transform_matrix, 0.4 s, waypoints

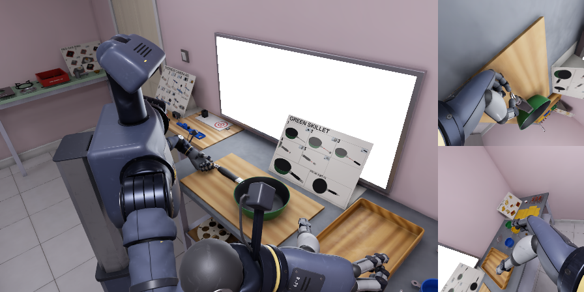R 370 -467 571, 64 67 -38, 68 -72 -12, 96, tips 15 -12 123, 21 106 124, 4 106 125, -13 107 122, -28 104 102. L 307 505 66, 62 -78 4, -25 -15 96, 9, tips 17 -30 106, 18 -64 108, 7 -44 74, -10 -40 66, -22 -39 60. Camera 157 -747 949, 12 84 -53, 98 -19 -7
right matrix: 0.357 0.680 0.640 0.370 0.181 -0.723 0.667 -0.467 0.917 -0.122 -0.381 0.571; gripper: 0.096; thumb: 0.015 -0.012 0.123; index: 0.021 0.106 0.124; middle: 0.004 0.106 0.125; ring: -0.013 0.107 0.122; little: -0.028 0.104 0.102
left matrix: 0.742 -0.253 0.621 0.307 0.605 -0.149 -0.782 0.505 0.290 0.956 0.042 0.066; gripper: 0.009; thumb: 0.017 -0.030 0.106; index: 0.018 -0.064 0.108; middle: 0.007 -0.044 0.074; ring: -0.010 -0.040 0.066; little: -0.022 -0.039 0.060

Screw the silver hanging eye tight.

right matrix: 0.357 0.679 0.641 0.371 0.180 -0.724 0.666 -0.467 0.916 -0.123 -0.381 0.570
left matrix: 0.407 0.463 0.787 0.312 0.795 0.245 -0.555 0.504 -0.449 0.852 -0.268 0.064; middle: 0.007 -0.044 0.075; little: -0.021 -0.039 0.059
